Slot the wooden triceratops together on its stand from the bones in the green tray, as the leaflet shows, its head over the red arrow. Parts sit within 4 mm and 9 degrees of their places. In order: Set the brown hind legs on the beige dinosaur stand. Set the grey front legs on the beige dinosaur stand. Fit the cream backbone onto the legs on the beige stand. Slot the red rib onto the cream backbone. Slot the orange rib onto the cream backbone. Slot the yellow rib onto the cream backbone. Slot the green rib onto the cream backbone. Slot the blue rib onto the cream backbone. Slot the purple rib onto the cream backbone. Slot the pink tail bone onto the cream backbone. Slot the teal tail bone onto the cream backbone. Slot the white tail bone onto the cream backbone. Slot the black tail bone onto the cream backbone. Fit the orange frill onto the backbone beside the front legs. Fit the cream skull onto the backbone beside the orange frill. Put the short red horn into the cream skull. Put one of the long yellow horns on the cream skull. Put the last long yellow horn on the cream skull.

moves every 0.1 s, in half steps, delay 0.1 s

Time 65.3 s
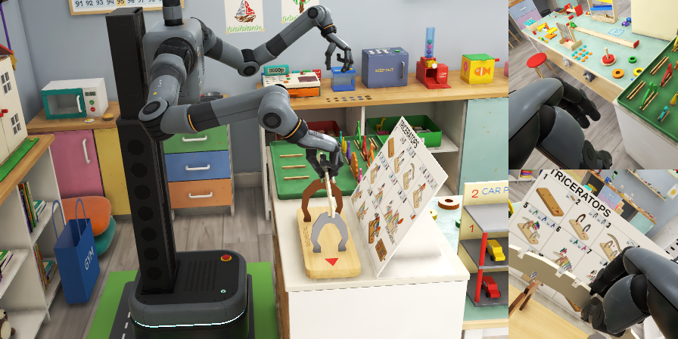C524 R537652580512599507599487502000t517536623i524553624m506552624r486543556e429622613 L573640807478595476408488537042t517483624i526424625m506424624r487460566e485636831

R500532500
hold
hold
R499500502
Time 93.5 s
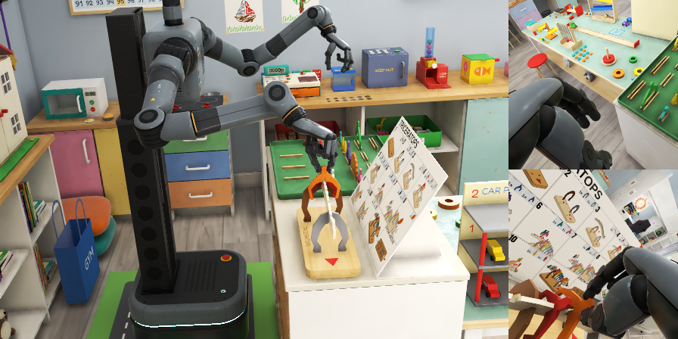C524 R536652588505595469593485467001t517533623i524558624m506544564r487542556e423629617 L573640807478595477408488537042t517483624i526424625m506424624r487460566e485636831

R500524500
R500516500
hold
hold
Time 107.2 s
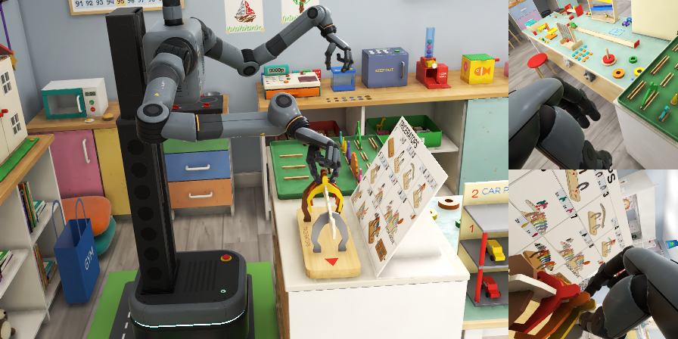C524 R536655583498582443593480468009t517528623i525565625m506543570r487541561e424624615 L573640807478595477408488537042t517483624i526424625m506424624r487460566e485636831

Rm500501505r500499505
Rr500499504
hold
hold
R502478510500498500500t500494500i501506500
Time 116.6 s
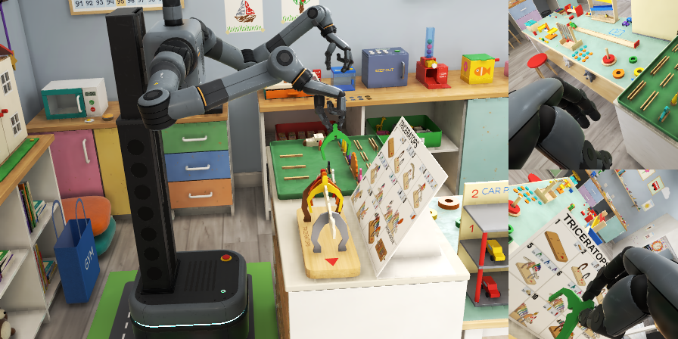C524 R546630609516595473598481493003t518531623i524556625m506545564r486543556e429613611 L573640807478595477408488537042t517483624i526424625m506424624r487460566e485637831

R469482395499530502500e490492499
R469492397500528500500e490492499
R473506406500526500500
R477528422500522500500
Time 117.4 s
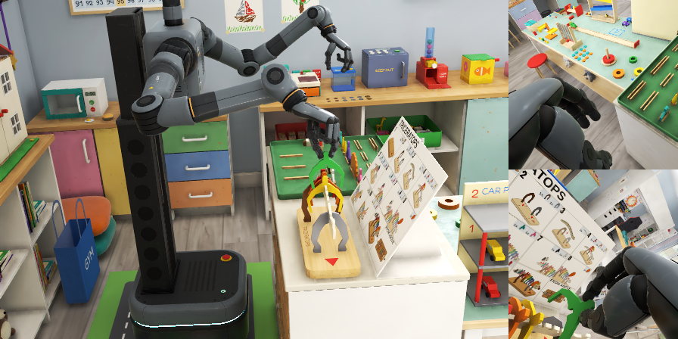C524 R536638577507595470591482463002t516532623i524556625m506545564r486543556e424617612 L573640807478595477408488537042t517483624i526424625m506424624r487460566e485637831

R500560500
R500542500
R499522502
hold
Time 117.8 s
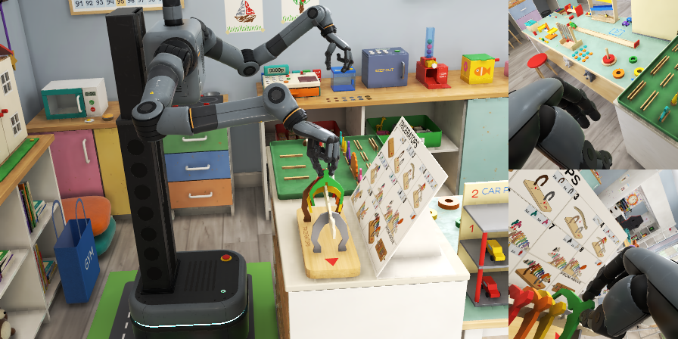C524 R536649576507595469591482463002t516532623i524556625m506545564r486543556e423622614 L573640807478595477408488537042t517483624i526424625m506424624r487460566e485637831

hold
hold
R501506498500496503500
R501512498500494506500
R501514498502494504500
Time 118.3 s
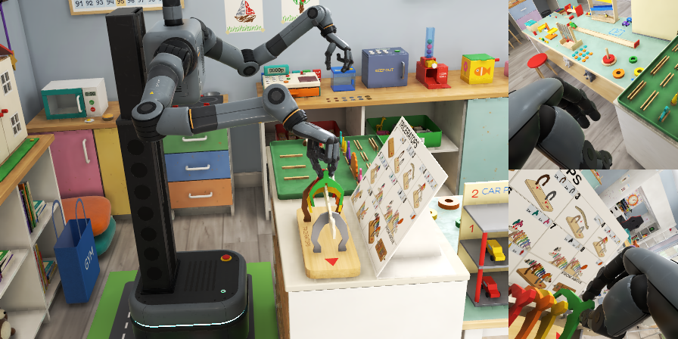C524 R536649576506595469592483465002t516532623i524556625m506545564r486543556e423622614 L573640807478595477408488537042t517483624i526424625m506424624r487460566e485637831

R502516501
R502518501
R500522500
R500524500e497500500
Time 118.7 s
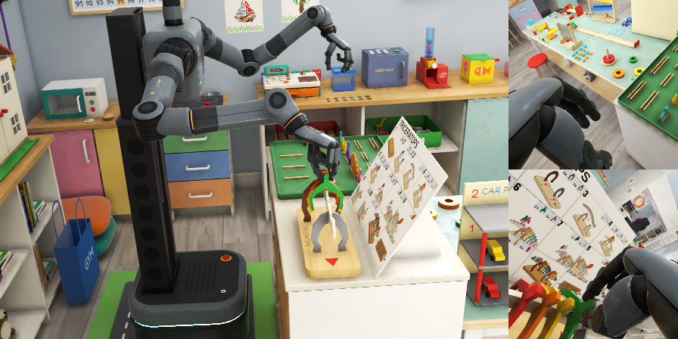C524 R537652577505595470593484467002t516532623i524556625m506545564r486543556e423622614 L573640807478595477408488537042t517483624i526424625m506424624r487460566e485637831

R500524500t504511497
R500516500
hold
hold
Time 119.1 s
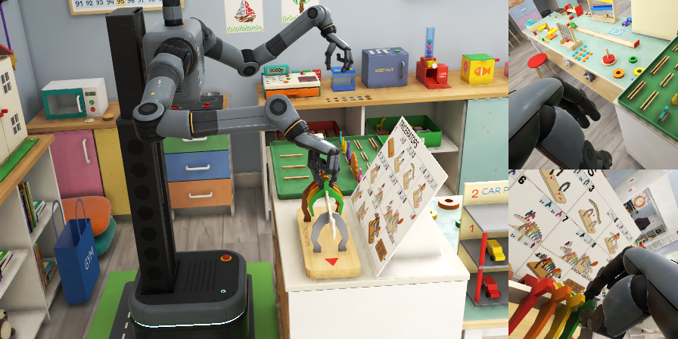C524 R537656576505595470593484467003t517532623i524556625m506545564r486543556e423623614 L573639807478595477408488537042t517483624i526424625m506424624r487460566e485637831

Rt502508498i499493497
Rt501503499i500498499
Rt500499500i500501500
Rt500498500i500501500
Rt500498500i500501500
Rt500498500i500502500
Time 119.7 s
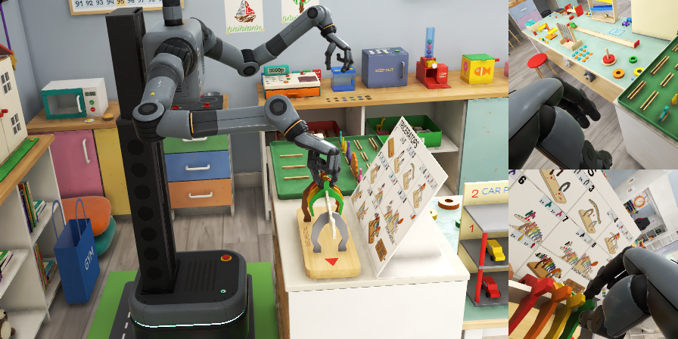C524 R537656577505595470593484467006t517529623i524558625m506545564r486543556e423623614 L573640807478595477408488537042t517483624i526424625m506424624r487460566e485637831

Rt500496500i500506500m500500502r500499502
Ri500506500m500499505r500499505
Rt500499500m500498507r500497506
Rt500501500i500503500m500499507r500498506
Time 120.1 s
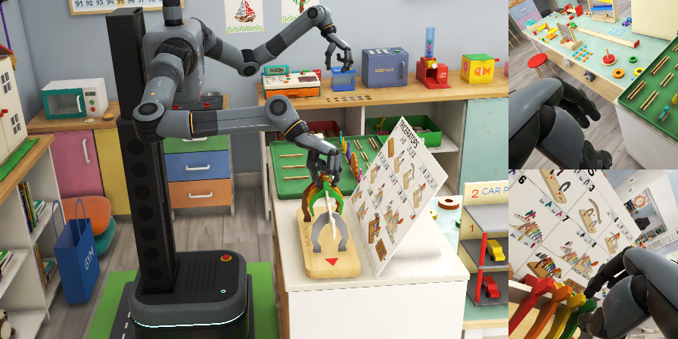C524 R537656576505595470593484467011t517526623i525564625m506544568r487541561e423623614 L573640807478595477408488537042t517483624i526424625m506424624r487460566e485637831

Rm500500506r500499505
Rr500500504
Rm500500503
hold
Rm500500501
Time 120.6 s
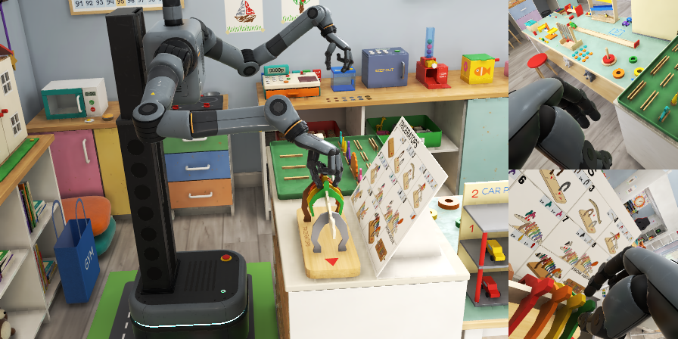C524 R537656576505595470593484467011t517527623i525565625m506543575r487540566e423623614 L573640807478595477408488537042t517483624i526424625m506424624r487460566e485637831

R499498502t500497500i500503500
R500476503t500492500i501508500
R505454507498496499500
R516442527497486500500
R526444549497476500500
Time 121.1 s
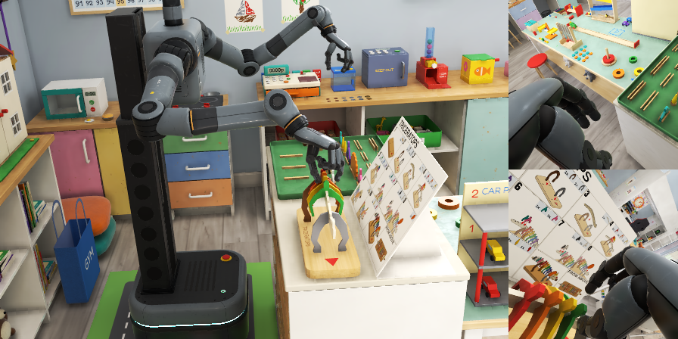C524 R537651577506595470593484468020t517522623i526572625m506544575r487540566e423621614 L573639807478595477408488537042t517483624i526424625m506424624r487460566e485637831

R536466562497470500500
R539492568496466499500
R541508569496464499500
R541514569496462499500
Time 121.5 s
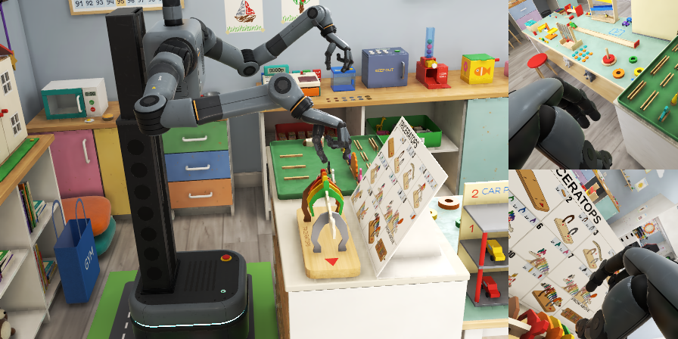C524 R545643591514594469598483492022t517520623i526573625m506544575r487540566e427617612 L573640807478595477408488537042t517483624i526424625m506424624r487460566e485637831

R541514572496462499500e521480494
R541514572496464499500e525482495
R539512571497464500500
R541512569498464499500
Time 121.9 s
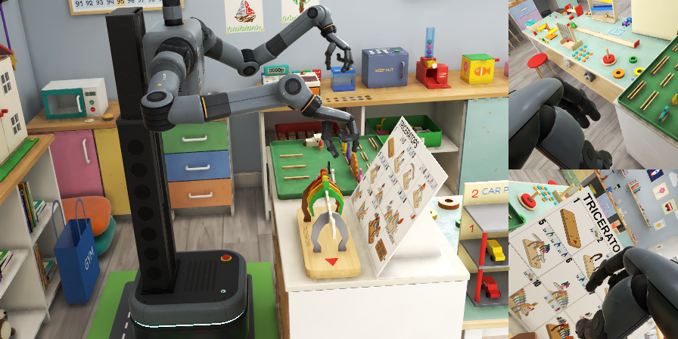C524 R554646607522593470597483519022t517520623i526573625m506544575r487540566e432614611 L573639807478595477408488537042t517483624i526424625m506424624r487460566e485636831

R541514569497464497500
R541514569496464499500
R541514569496462499500
R542512570496462499500
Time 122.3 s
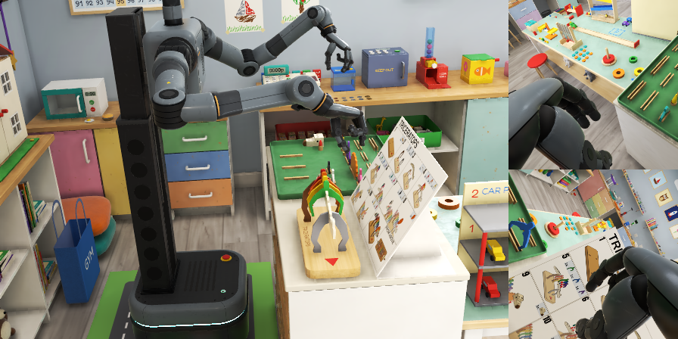C524 R562648620529592474589484542022t517520623i526573625m506544575r487540566e439613612 L573640807478595477408488537042t517483624i526424625m506424624r487460566e485636831

R542514570498464499500
R541514569498464499500
R542514568496464499500
R542512568496464499500
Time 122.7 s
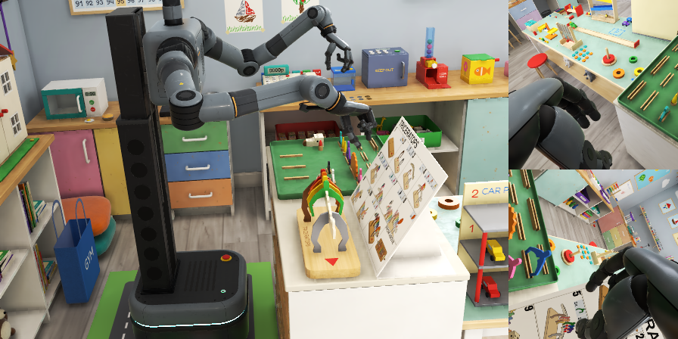C524 R573651638537591481572485568022t517520623i526573625m506544575r487540566e453617615 L573640807478595477408488537042t517483624i526424625m506424624r487460566e485636831

R542512570497464500500
R539514571497464500500
R541518569496464499500
R541526566496464499500
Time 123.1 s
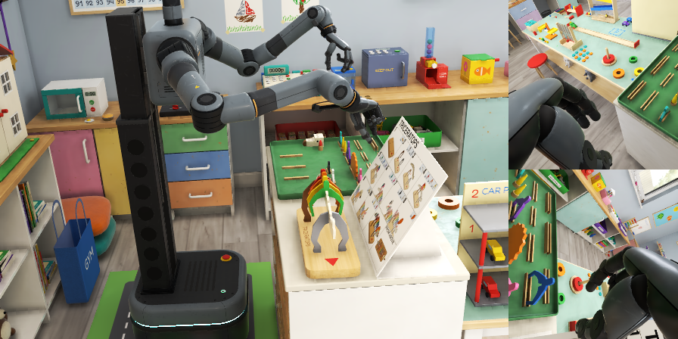C524 R581653651540591488554487583022t517520623i526573625m506544575r487540566e463620620 L573640807478595477408488537042t517483624i526424625m506424624r487460566e485636831

R536550560496468499500
R528570548497476497500
R516570527498486499500
R505554510
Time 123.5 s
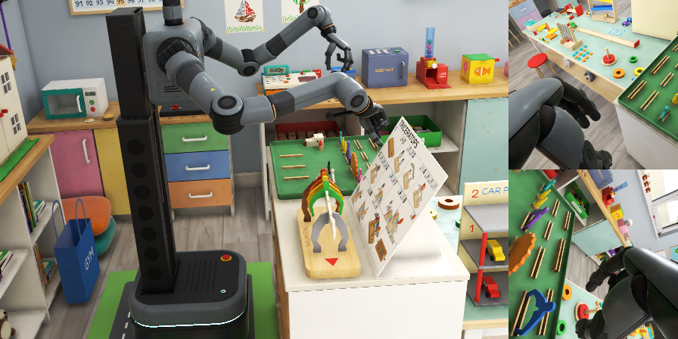C524 R588663665543590495533489594022t517520623i526573625m506544575r487540566e475626629 L573640807478595477408488537042t517483624i526424625m506424624r487460566e484636831

R499530502
R498512499
hold
hold
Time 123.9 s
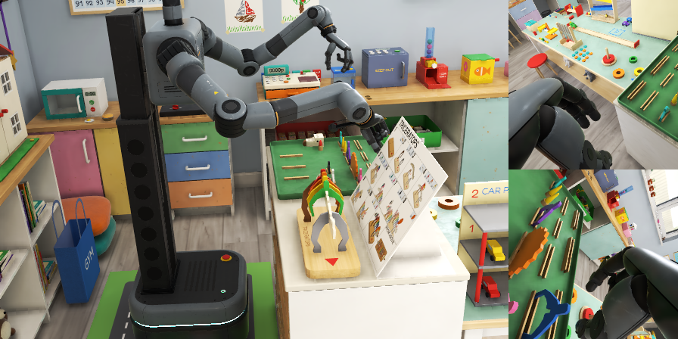C524 R589670666543590496531489595022t517520623i526573625m506544575r487540566e476628631 L573639807478595477408488537042t517483624i526424625m506424624r487460566e485636831

R500520500t500503500i500498500
R498536499t500505500i500496500
R498542499i500496500
R500536500t500504500i500496500
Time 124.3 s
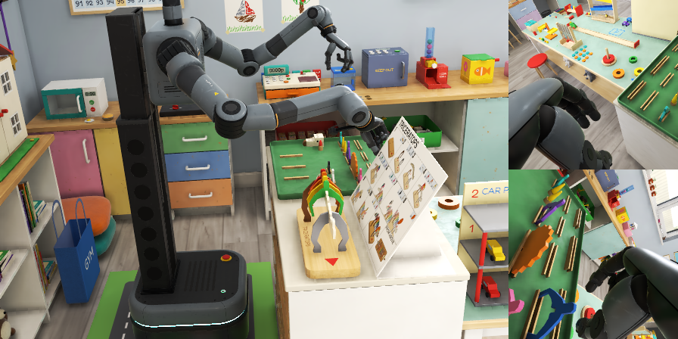C524 R589675666543590496531489595018t517523623i526571625m506544575r487540566e476630632 L573640807478595477408488537042t517483624i526424625m506424624r487460566e485636831

R500528500t500504500i500496500
R500520500i500496500
R500512500t500503500i500496500
Rt500503500i500496500
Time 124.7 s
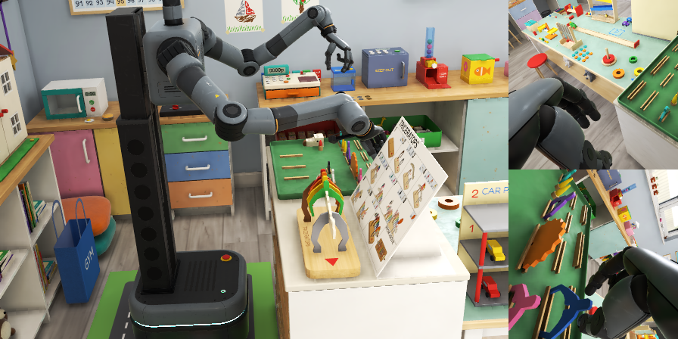C524 R589680666543590496531489595012t517527623i525566625m506544575r487540566e476632633 L573640807478595477408488537042t517483624i526424625m506424624r487460566e485636831

Rt500503500i500496500
Rt500504500i500496500
Rt500504500i500495500
R499500502t500504500i500495500
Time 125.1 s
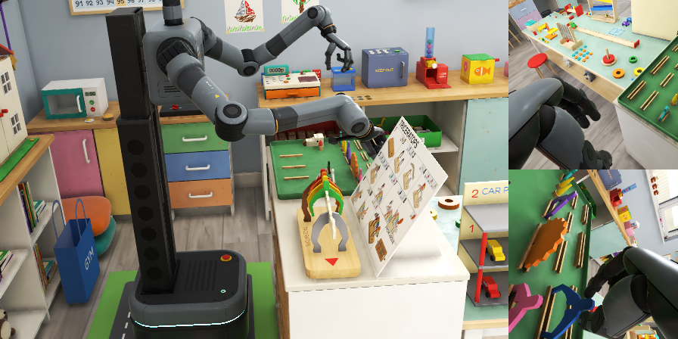C524 R589680666543590496531489595006t517530623i525561625m506544575r487540566e476632633 L573640807478595477408488537042t517483624i526424625m506424624r487460566e485636831

R500488500t500504500i500495500
R500476500t500501500i500498500
R500462500t501505499i500495498m500500499r500500499
R500456500t501509497i499491496m500500497r500500497
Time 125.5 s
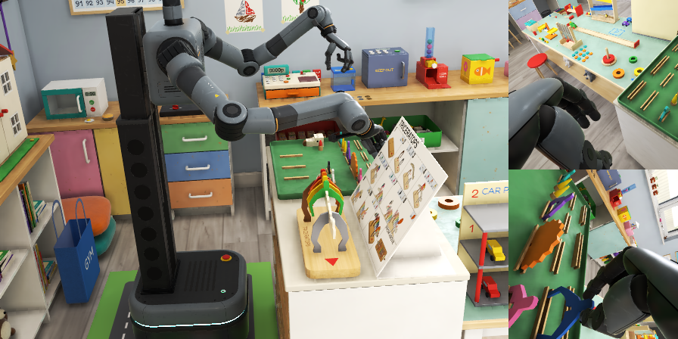C524 R589677666543590496531489595003t517532624i525559626m506544575r487540566e476631633 L573640807478595477408488537042t517483624i526424625m506424624r487460566e485636831

R500456500t501510497i499490496
R500466500t501511497i499490497m500500497r500500497
R500482500m500500497r500500497
Rt503510497i499490496m500500497
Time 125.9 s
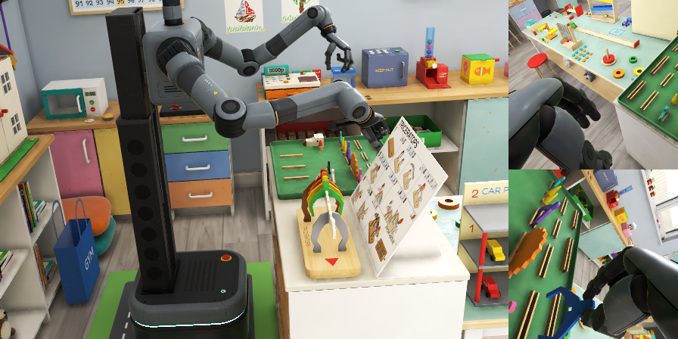C524 R589668666543590496531489595001t515534623i524558625m506544572r487540563e476628631 L573640807478595477408488537042t517483624i526424625m506424624r487460566e485636831

R500502500m500500497r500500497
hold
R500498500m500500497r500501497
R500476500
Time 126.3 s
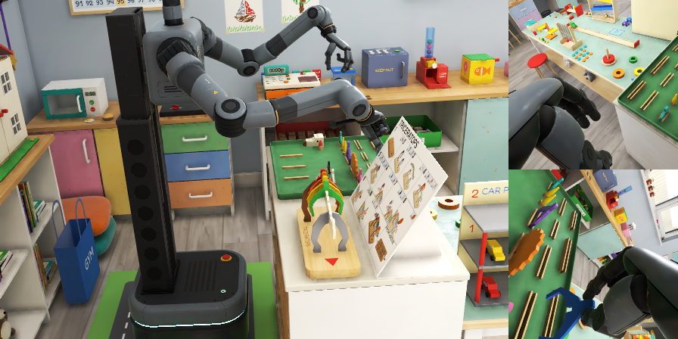C524 R589667666543590496531489595001t516534623i524558625m506544568r487540560e476628631 L573640807478595477408488537042t517483624i526424625m506424624r487460566e485636831

R498450499
R497422497m500500497r500501498e502464483
R491406495500502500500e498456477
R472410481500510500500
